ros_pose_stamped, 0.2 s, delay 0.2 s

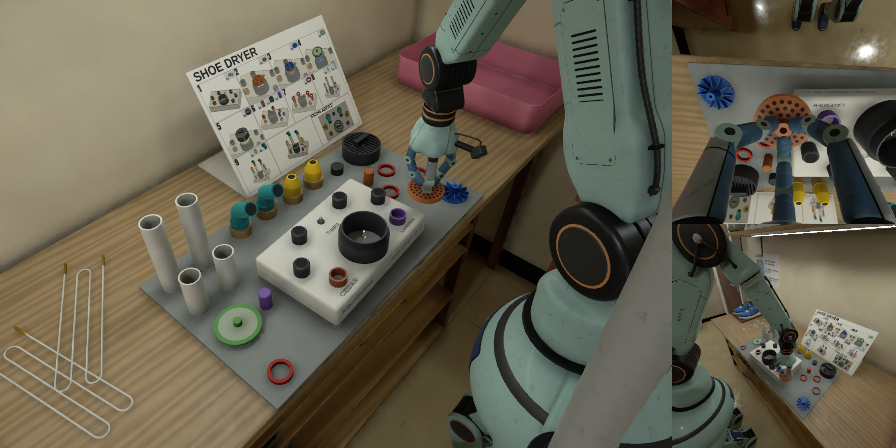R 332 -184 126, 0 0 -100, 49 87 -1, 13, tips 0 -15 146, 12 8 146, -12 7 146. Base. Camera 2 531 756, 44 -56 -70, -78 -62 1
pose: {position: {x: 0.3318, y: -0.1839, z: 0.1259}, orientation: {x: -0.253, y: -0.967, z: 0.003, w: 0.001}}
gripper: {position: 0.0133}
thumb: {thumb_x: 0.0000, thumb_y: -0.0154, thumb_z: 0.1465}
index: {index_x: 0.0120, index_y: 0.0075, index_z: 0.1462}
middle: {middle_x: -0.0124, middle_y: 0.0074, middle_z: 0.1460}
base: {forward: 0.0000, left: 0.0000, turn_left: 0.000}

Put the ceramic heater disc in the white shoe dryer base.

pose: {position: {x: 0.3478, y: -0.0910, z: 0.1586}, orientation: {x: -0.253, y: -0.968, z: 0.000, w: 0.003}}
gripper: {position: 0.0002}
thumb: {thumb_x: 0.0000, thumb_y: -0.0022, thumb_z: 0.1399}
index: {index_x: -0.0033, index_y: -0.0021, index_z: 0.1369}
middle: {middle_x: 0.0019, middle_y: -0.0023, middle_z: 0.1369}
base: {forward: 0.0000, left: -0.0001, turn_left: 0.000}
